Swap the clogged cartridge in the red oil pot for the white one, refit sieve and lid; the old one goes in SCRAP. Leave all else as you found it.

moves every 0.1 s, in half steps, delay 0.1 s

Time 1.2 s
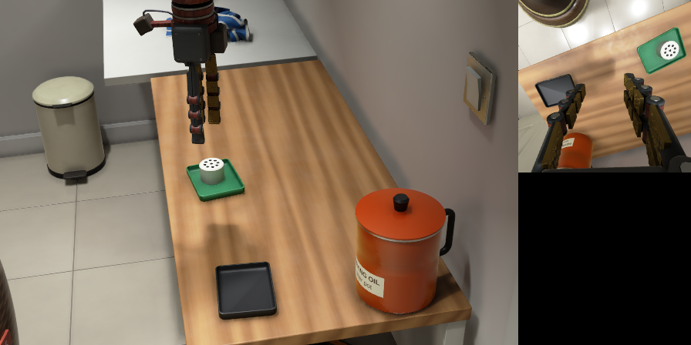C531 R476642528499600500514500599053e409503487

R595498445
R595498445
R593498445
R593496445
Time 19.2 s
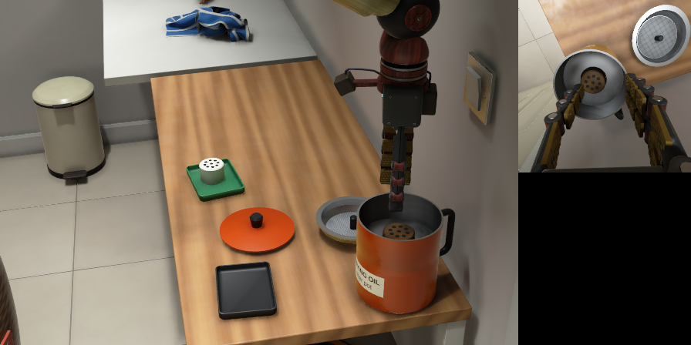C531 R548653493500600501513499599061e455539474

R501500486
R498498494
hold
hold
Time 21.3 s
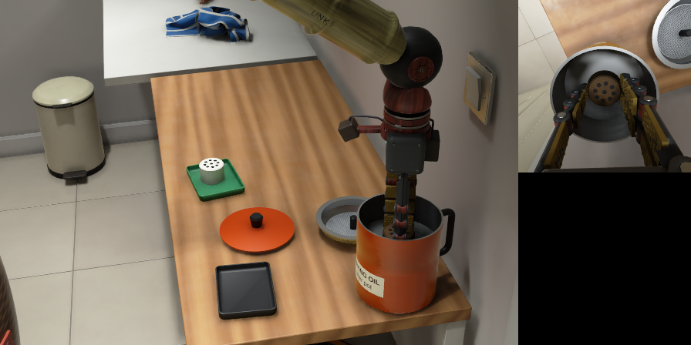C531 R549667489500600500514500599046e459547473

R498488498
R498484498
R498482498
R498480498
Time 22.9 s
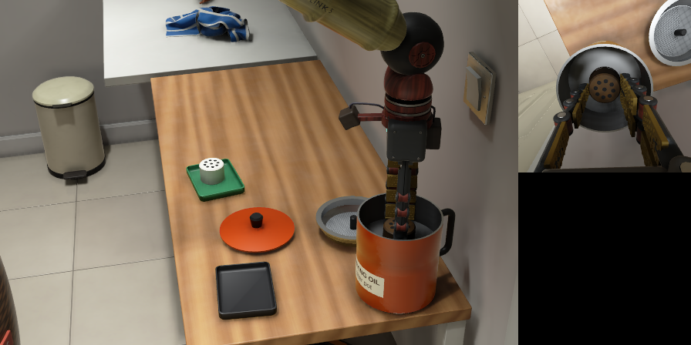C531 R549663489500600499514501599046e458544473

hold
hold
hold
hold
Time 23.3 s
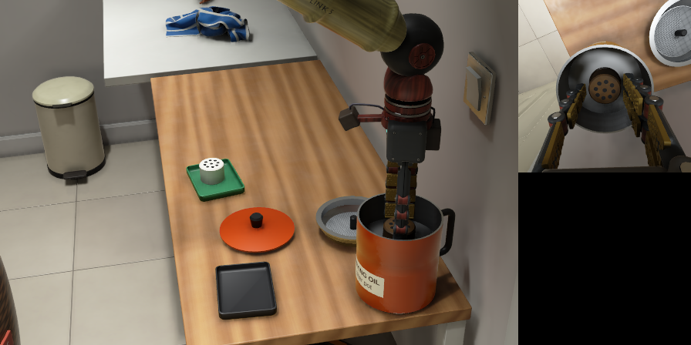C531 R549663489500600499514501599055e458544473

R498500500
R498506500500500500480
R498510498
R498508498
hold
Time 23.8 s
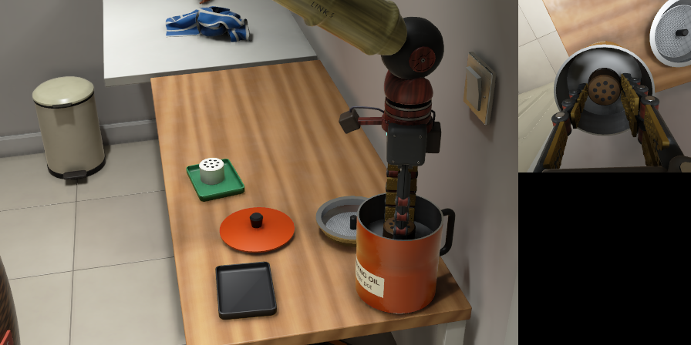C531 R549665489500600499514501599047e458545473

hold
hold
R498498498
R498494498
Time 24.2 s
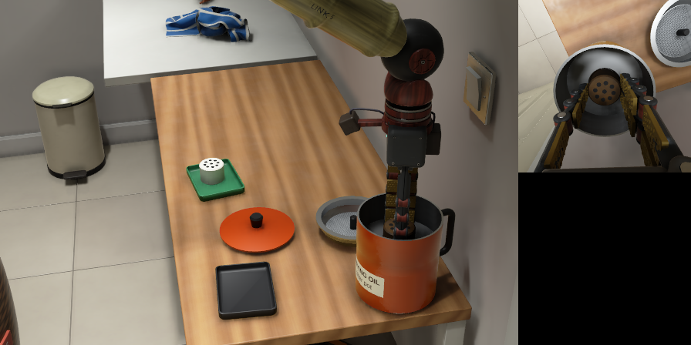C531 R549665489500600499514501599046e458546473

R498490498
R498486498
R498484498
hold
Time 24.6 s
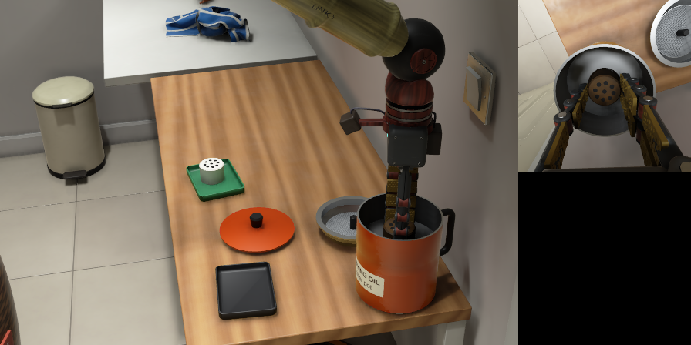C531 R550665489499600499514501599046e458545473

R496490498
hold
hold
R498496502496500500500
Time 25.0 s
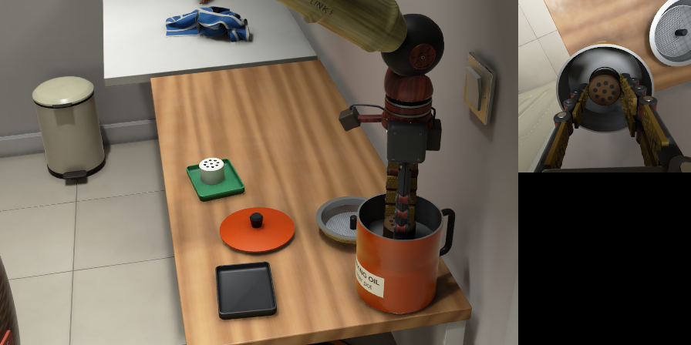C531 R549663489500600499514501599046e458544473

R498490502490500501500
R498488500496500500500
R496488494516500497500
R494488492
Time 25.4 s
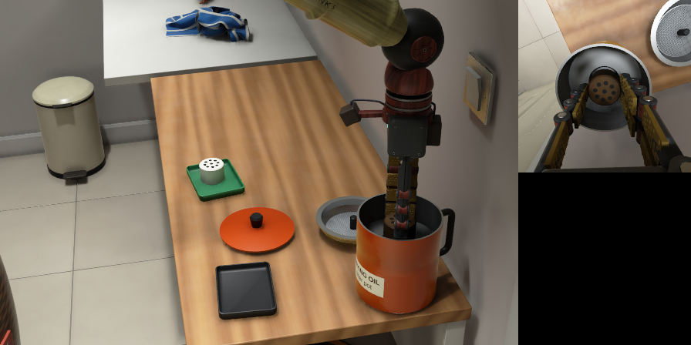C531 R550662489500600496514504599046e458545475

R498486496492500502500
R500488504482500503500
R500490506496500500500
R498490498508500498500
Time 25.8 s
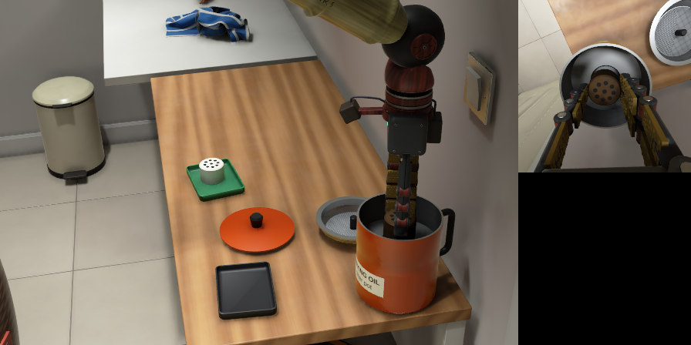C531 R550661489499600496514504599046e458544475

R496488492508500498500
hold
hold
R498498502
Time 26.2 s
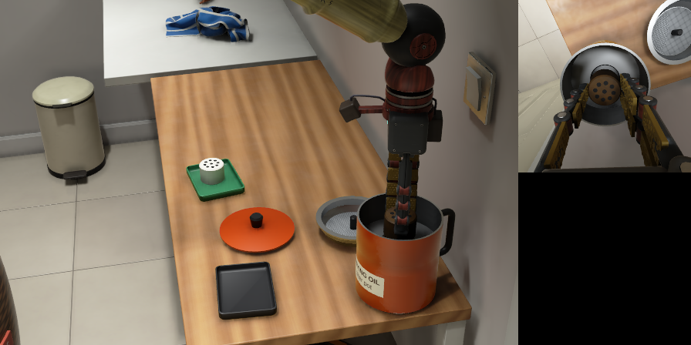C531 R549659488500600500514500599046e457542473

R498500500
R496506498
R496512498
R496516500
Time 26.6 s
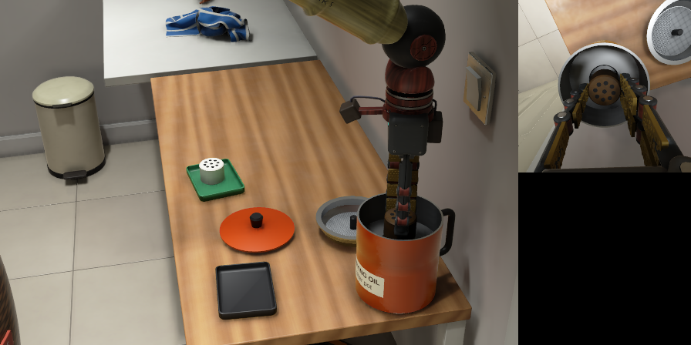C531 R550661489500600500514500599046e457543473

R498514500
R498512500
R496508500
hold
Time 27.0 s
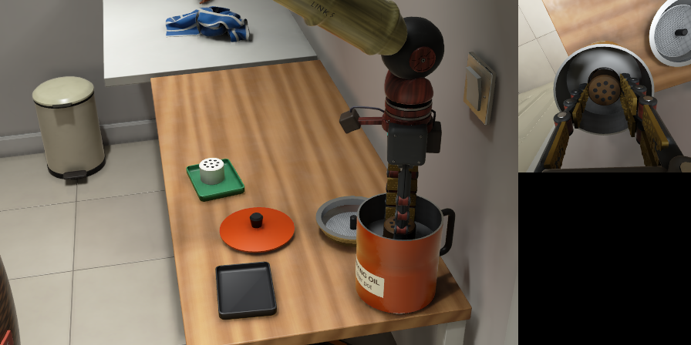C531 R550664489500600500514500599046e458545473

hold
hold
R498498500496500500500
R498496504488500501500
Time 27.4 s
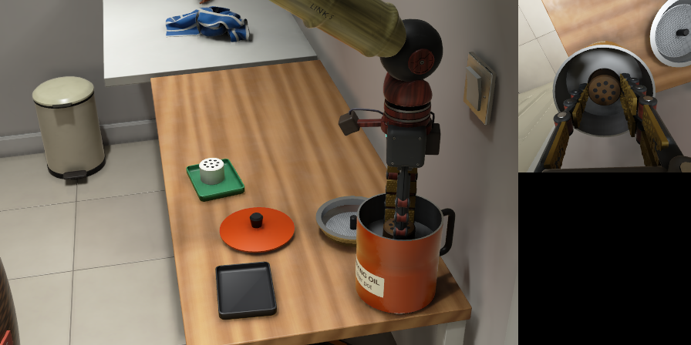C531 R549665489500600499514501599046e458546474

R498492502496500500500
R496490494518500497500
R496488492518500497500
R498488496492500502500
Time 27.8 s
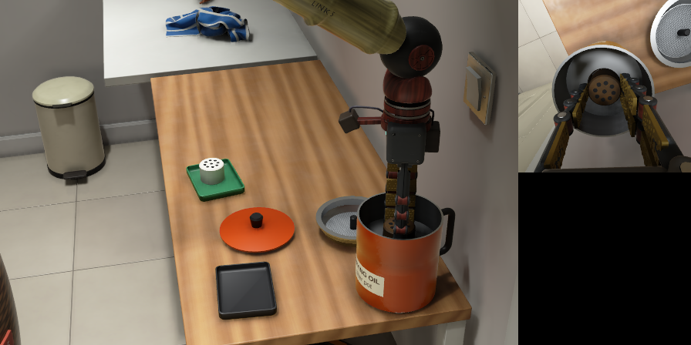C531 R549665490500600500514500599046e458545473

R498490504
R498496500508500498500
R496496494514500497500
R496494496492500502500
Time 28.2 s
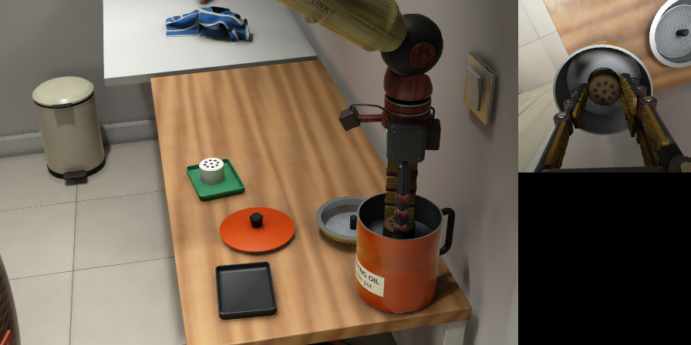C531 R550664490500600500513500599046e458545473

R498492502486500501500
R498494500508500498500
hold
R496494494492500502500
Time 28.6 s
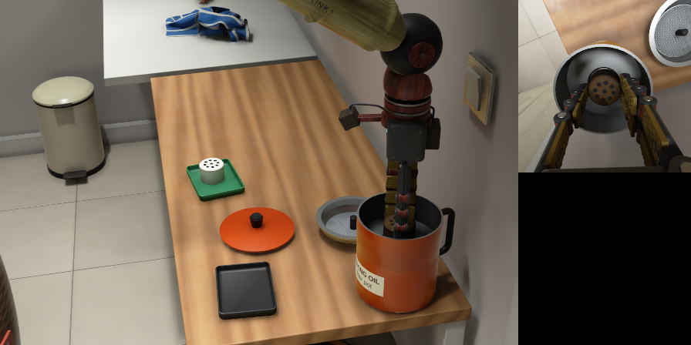C531 R550664490500600500513500599046e458544473

R498494502486500501500
R498496502508500498500
R496494494514500499500
R496490494492500502500
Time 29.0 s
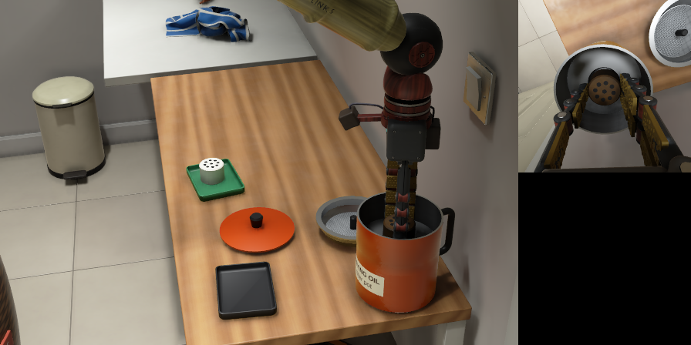C531 R550664490500600500513500599046e458545473

R498492502486500501500
R498496502508500498500
hold
R496490494492500502500
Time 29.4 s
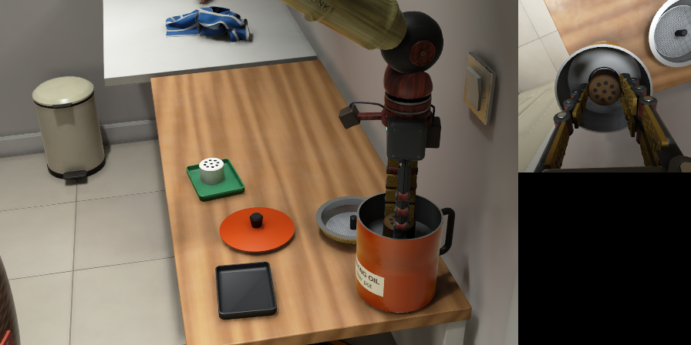C531 R550663490500600500513500599046e458544473

R498490502486500501500
R498494502508500498500
hold
R496492494492500500500
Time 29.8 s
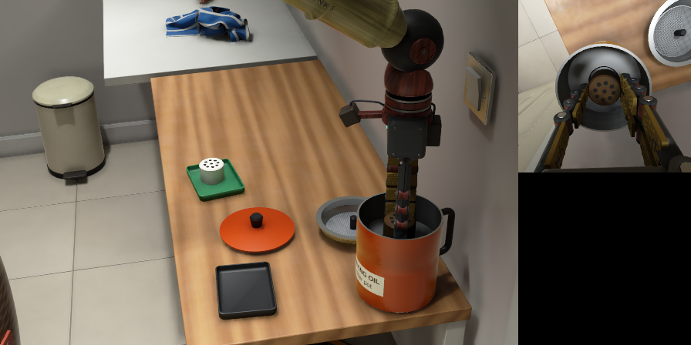C531 R550663490500600500513500599046e458544473

R498492502486500501500
R498494502508500498500
R496494494514500499500
R496492494492500502500
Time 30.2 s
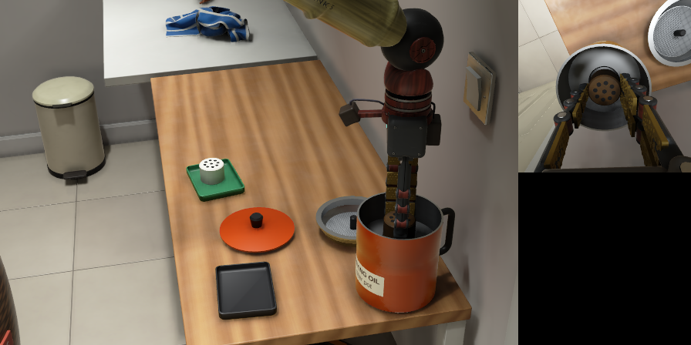C531 R550662490500600500513500599046e457544473

R498492502486502501500
R498496502508500498500
R496494496514500497500
R496492496492500500500
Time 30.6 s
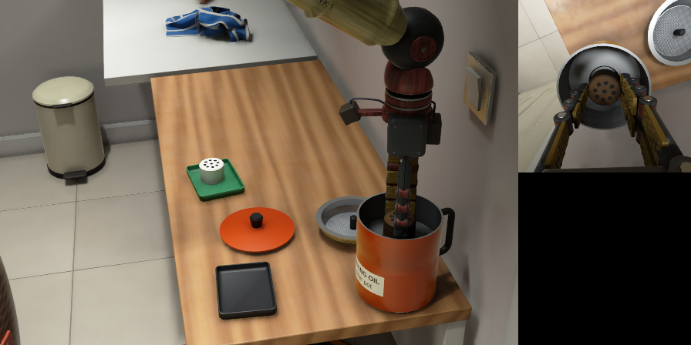C531 R550662490500600500514500599046e457544473

R498492502482500503500
R500494504496500502500
R498494498508500498500
hold
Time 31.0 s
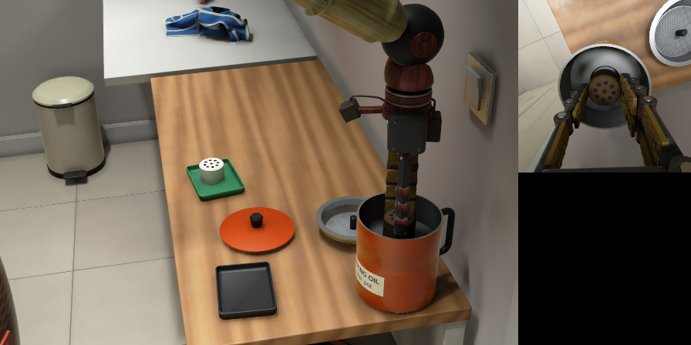C531 R550661490499600496514504599046e458544475

R494494494
hold
hold
R498502500
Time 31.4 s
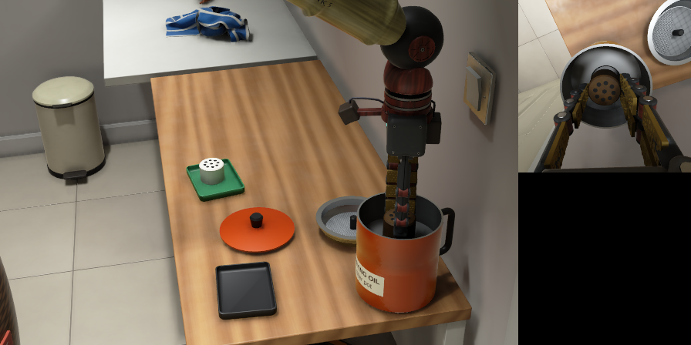C531 R549661489500600499514501599046e457543473

R498506498
R498512498
R498512498
R496512498
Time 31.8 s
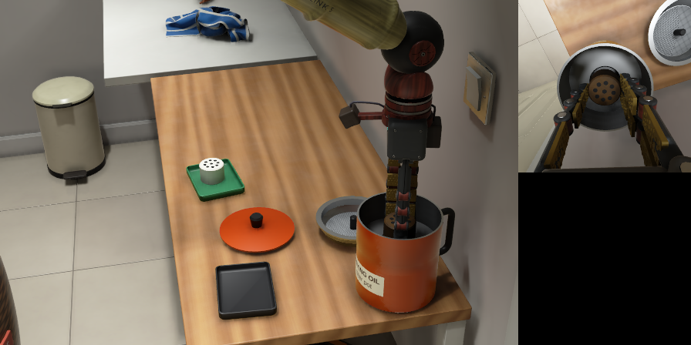C531 R550663489500600499514501599046e458544473

R496508498
hold
R498502498
hold
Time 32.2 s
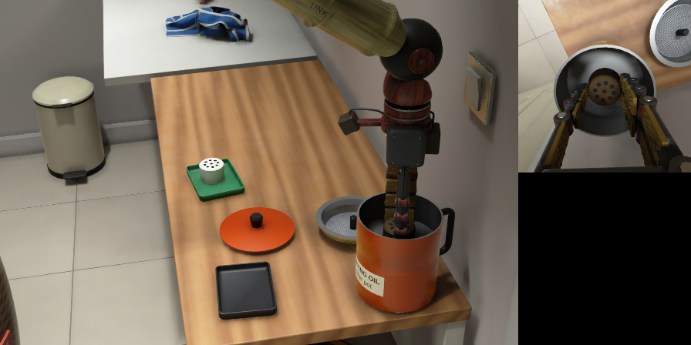C531 R549665489500600499514501599046e458545474

hold
hold
R498496500494500500500
R498494500490500501500
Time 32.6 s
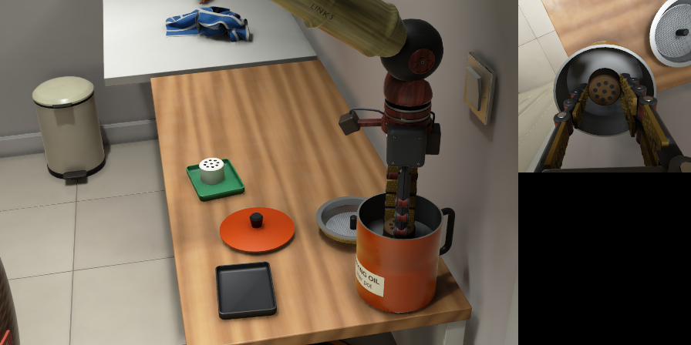C531 R550665489500600499514501599046e458546474

R498492496504500500500
R496490492520500497500
R496488494506500496500
R498488502484500501500
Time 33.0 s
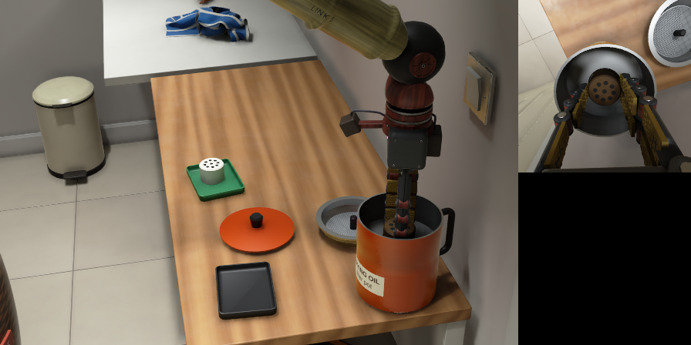C531 R549665489500600503514497599046e458545472

R500490504494500500500
R498494498516500497500
R496496494506500498500
R498494500484500501500
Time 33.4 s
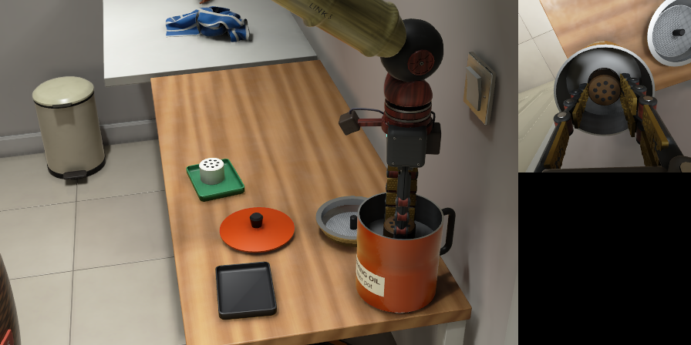C531 R549664489501600503514497599046e458544472

R498494502494500502500
R498494496516500499500
R496494494506500498500
R496492500486500501500
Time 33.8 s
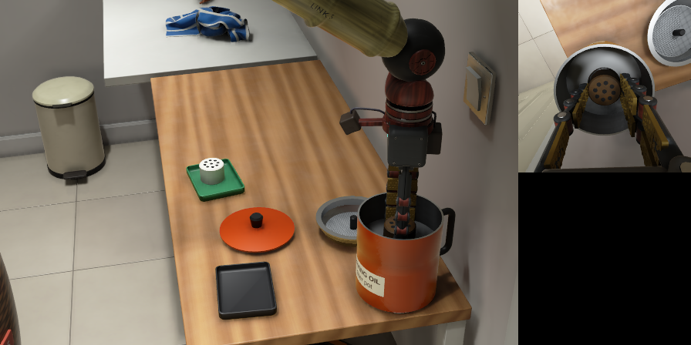C531 R550664489500600503514497599046e458545472

R498494504494500500500
R498494496514500499500
R496496492506500500500
R498494498486500501500
